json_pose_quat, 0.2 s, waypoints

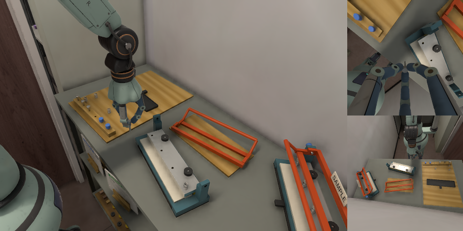R 345 -3 151, 0 0 -100, 28 -96 0, 9, tips 0 -13 146, 11 6 146, -11 6 147. Base. Camera 97 -504 614, 50 59 -63, 77 -63 3
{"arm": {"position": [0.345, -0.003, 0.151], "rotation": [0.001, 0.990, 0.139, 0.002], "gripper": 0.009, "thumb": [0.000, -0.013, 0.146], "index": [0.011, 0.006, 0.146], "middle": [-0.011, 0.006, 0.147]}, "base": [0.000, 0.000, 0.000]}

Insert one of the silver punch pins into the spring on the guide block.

{"arm": {"position": [0.361, -0.149, 0.147], "rotation": [-0.001, 0.992, 0.122, 0.000], "gripper": 0.000, "thumb": [0.000, -0.005, 0.142], "index": [-0.001, -0.001, 0.139], "middle": [0.001, -0.001, 0.139]}}
